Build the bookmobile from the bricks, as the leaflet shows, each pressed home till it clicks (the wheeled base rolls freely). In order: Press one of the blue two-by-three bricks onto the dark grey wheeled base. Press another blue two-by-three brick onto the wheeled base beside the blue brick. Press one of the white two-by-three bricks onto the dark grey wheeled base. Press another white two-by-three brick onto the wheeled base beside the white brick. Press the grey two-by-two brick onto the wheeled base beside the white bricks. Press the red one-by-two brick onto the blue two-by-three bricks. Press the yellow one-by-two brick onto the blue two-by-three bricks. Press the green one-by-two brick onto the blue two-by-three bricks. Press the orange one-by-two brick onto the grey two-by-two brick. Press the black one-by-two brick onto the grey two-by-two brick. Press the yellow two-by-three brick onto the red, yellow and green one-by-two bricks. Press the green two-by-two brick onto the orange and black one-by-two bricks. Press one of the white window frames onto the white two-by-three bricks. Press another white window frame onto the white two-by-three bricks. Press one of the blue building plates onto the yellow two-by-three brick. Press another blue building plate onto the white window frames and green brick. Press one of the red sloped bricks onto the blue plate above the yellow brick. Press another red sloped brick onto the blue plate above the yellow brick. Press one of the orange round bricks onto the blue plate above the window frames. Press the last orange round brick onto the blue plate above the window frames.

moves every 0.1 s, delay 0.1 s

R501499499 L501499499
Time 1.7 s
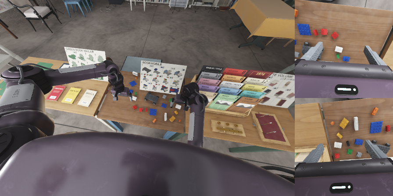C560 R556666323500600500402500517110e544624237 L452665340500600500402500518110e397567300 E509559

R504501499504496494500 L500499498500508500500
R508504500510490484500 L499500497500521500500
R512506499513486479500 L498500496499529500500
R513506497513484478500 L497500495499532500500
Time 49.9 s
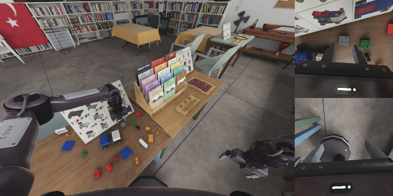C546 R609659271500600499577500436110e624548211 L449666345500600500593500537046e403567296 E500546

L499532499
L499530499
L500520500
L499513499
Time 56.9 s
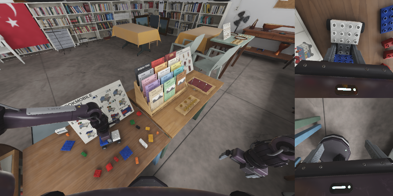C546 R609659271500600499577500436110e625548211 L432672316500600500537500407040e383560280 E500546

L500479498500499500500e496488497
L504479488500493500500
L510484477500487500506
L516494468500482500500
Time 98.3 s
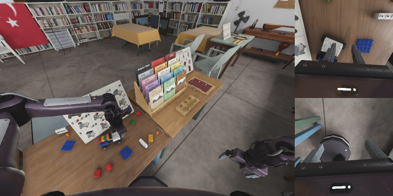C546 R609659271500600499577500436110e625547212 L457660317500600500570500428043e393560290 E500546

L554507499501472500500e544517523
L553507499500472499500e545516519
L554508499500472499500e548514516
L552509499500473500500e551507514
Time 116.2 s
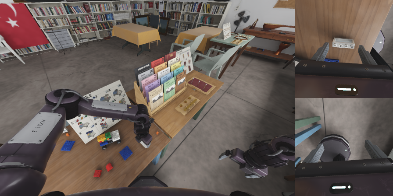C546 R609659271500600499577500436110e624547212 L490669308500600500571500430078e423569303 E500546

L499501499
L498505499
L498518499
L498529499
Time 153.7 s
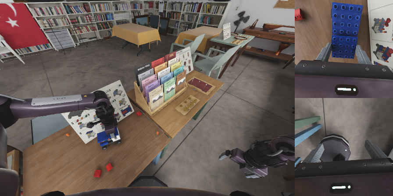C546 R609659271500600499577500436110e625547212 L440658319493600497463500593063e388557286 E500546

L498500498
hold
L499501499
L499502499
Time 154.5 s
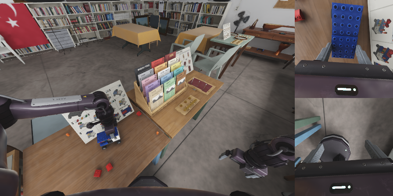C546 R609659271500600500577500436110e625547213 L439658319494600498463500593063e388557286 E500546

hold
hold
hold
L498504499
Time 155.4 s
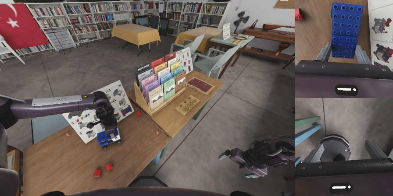C546 R609659272500600500577500436110e624547213 L439659320494600498463500593063e388558286 E500546

L497511498499500501500
hold
hold
hold
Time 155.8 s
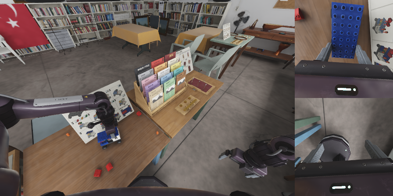C546 R609659272500600500577500436110e624547213 L439659320493600498463500593063e388558287 E500546

L497504498
L497501498500500500510
L498500498
hold
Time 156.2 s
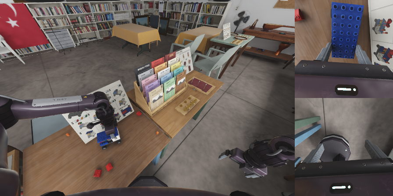C546 R609659271500600499577500436110e625547213 L439659319493600498463500593063e388558286 E500546

hold
hold
L499499499
L499498499
L499492499
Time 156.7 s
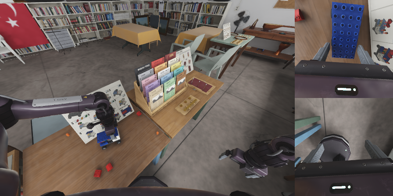C546 R609659271500600499577500436110e625547212 L439659319493600497463500593073e388558286 E500546

L499485499500502500500
L499482497500511500500
L500483494500522500473
L501487488500529499500e496490495
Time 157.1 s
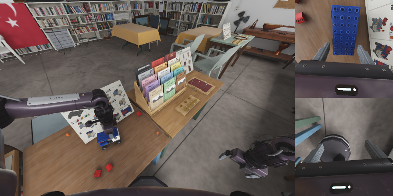C546 R609659271500600499577500436110e625547212 L439654318493600498470500596073e387555284 E500546

L500491482500533499500e493490492
L499496478500534499500
L500501477500534499500
L500504478499534499500
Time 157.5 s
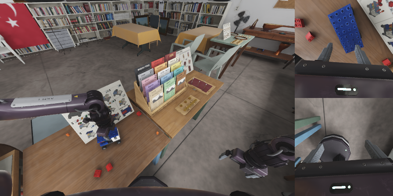C546 R609659271500600499577500436110e625547212 L440650311494600501519500598051e383552281 E500546

L500506478499534500500
L500507478500534499500
L500507477500534499500
L499508477499534499500e495500493
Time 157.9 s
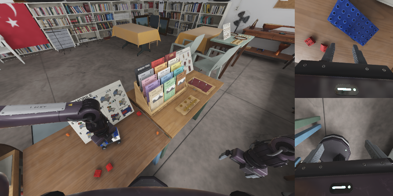C546 R609659271500600499577500436110e625547212 L440652302496600503566500575046e380553276 E500546

L500509478499534499500
L500508479499534500500
L500509478499534500500
L500510479500534499500e493510490
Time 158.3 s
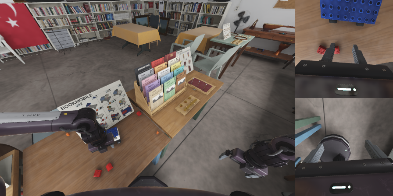C546 R609659271500600499577500436110e625547212 L440656292499600503595500532046e377554273 E500546

Re500503500 L499511478499534500500e494512490
L500511479499534500500e495514491
L500513481499534500500e496512493
L499516482499534500500e497510495
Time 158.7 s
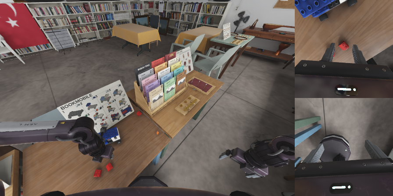C546 R609658271500600500577500436110e625548212 L440660283500600502598500480046e375559269 E500546

L499516484500533500500e499509496
L500515488500529500500e499512496
L500513492499524500500
L499510496499516500500
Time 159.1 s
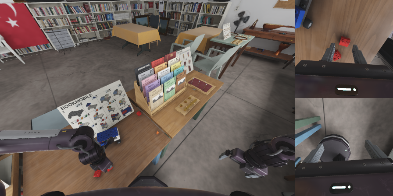C546 R609659271500600499577500436110e625548212 L440667277501600501577500436046e374564267 E500546

L499506498500510500500
hold
L500500499500501500500
hold
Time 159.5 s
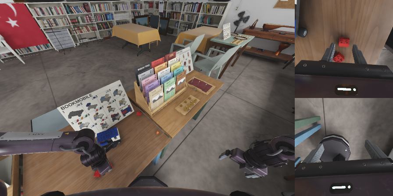C546 R609659271500600499577500436110e625548212 L440671276500600500565500424046e375565268 E500546

L499500499
hold
L499501499
L500507499
L500514499
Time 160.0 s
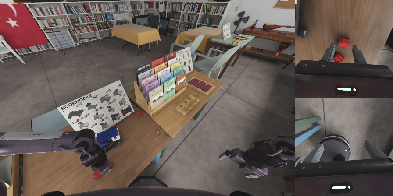C546 R609659271500600499577500436110e625548212 L440671276500600500565500424046e375565268 E500546

L500518500
L499517499
L499513499
L499508499500500500460
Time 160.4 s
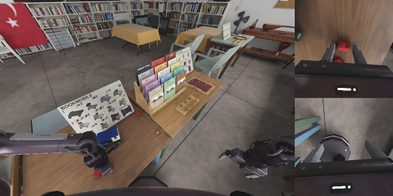C546 R609659271500600499577500436110e625548212 L440678276500600500565500424046e376569270 E500546

L500503499500501500460
L500500499500500500460
hold
hold
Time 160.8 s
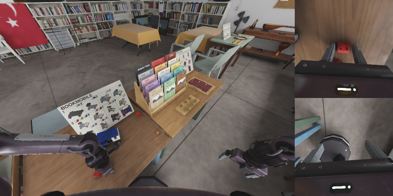C546 R609659271500600499577500436110e625548212 L440680276500600500564500423046e377570270 E500546

L499500499500500500465
hold
hold
L499498499
L499488499
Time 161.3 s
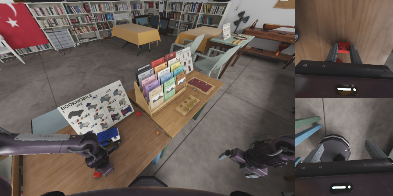C546 R609659271500600499577500436110e625548212 L440680276500600500565500424030e377570270 E500546

L498477500500499500500
L490475503500489500500
L481479506500478500500
L472483508500471500500
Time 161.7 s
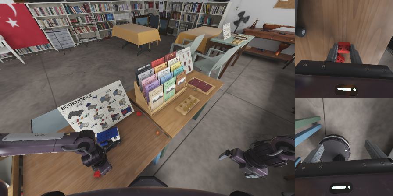C546 R609659271500600499577500436110e625548212 L438672277500600500570500428030e374566266 E500546

L466486511500468500500
L463489511500466500500
L462491512500466500500
L462492512500466500500
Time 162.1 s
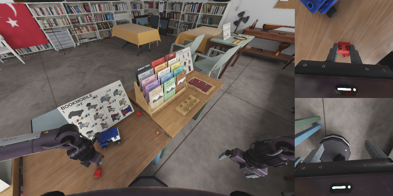C546 R609659271500600499577500436110e625548212 L425666282500600500595500469030e367561250 E500546

L462493512500466501500
L462493513500466501500
L462493513500466500500
L463493514500467500500
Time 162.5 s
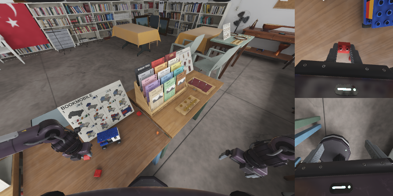C546 R609659271500600499577500436110e625548212 L408663288500600500598500522030e365558239 E500546

L465492516501467501500
L469489520500466501500
L478487524500466500500
L500487525500466500500
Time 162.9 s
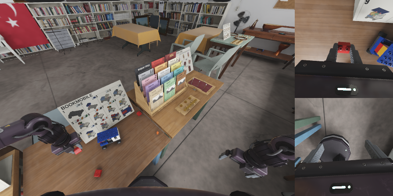C546 R609659271500600500577500436110e625548213 L393659295500600500574500568030e365558235 E500546

L521488522500466501500
L533490517500466501500e504498531
L538492513500466500500e505497532
L539495511500466500500e507498533
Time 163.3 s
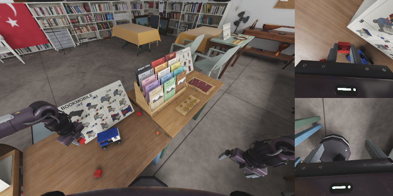C546 R609659271500600499577500436110e625548212 L399654305500600500529500596030e366558245 E500546

L537496510500467500500e509500532
L532498508500471500500e509500528
L526501507500476499500e509502523
L517503504500483499500e507500517
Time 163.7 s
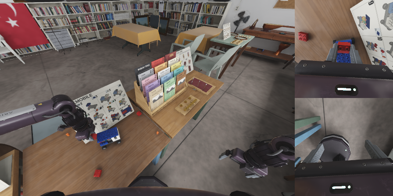C546 R609659271500600499577500436110e625547212 L415652310499600500481500598030e370557259 E500546

L508504501500490500500e505502510
L503504500e502502505
L500503499501499500500
L499501500
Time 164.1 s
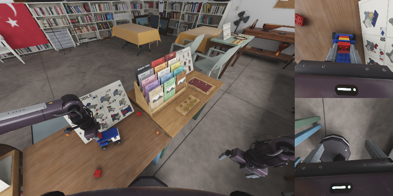C546 R609659271500600499577500436110e625547212 L420654311500600499464500593030e372558263 E500546

hold
hold
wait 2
L500500498
L500502498499500500500
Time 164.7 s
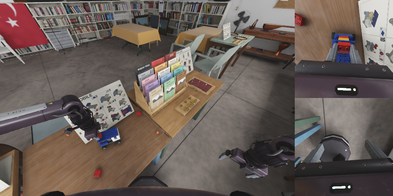C546 R609659271500600499577500436110e625547212 L420654311500600500464500593030e372558263 E500546

L500503499
L500504499
L499504499
L499506499
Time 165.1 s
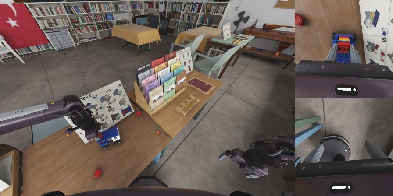C546 R609659271500600499577500436110e625547212 L420655311500600499464500593030e372558264 E500546

L498508499
L498508498500500500500
L498506498
hold
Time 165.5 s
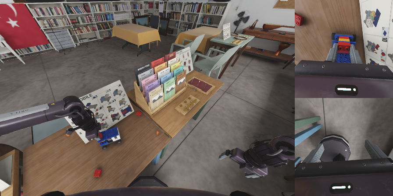C546 R609659272500600500577500436110e624548213 L420656312500600500464500593030e372558264 E500546

hold
hold
L498503498
L498500498500500500510
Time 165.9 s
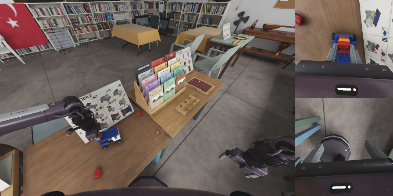C546 R609659272500600499577500436110e624548213 L420656312500600500464500593030e372558265 E500546

L498500498
hold
hold
hold
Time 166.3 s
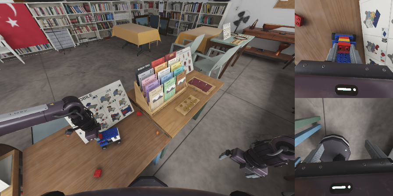C546 R609659271500600499577500436110e625548212 L420656311500600500464500593030e372558263 E500546

hold
L500497499
L500488499
L501479501500499500500
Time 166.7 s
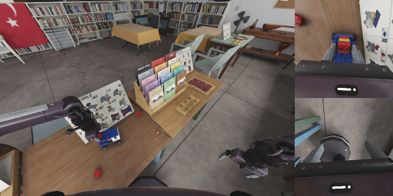C546 R609659271500600499577500436110e625547212 L420656311500600500464500593040e372558263 E500546

L509478510501498498500
L520484520501497496506
L529494530502496496500
L535504536502495496500
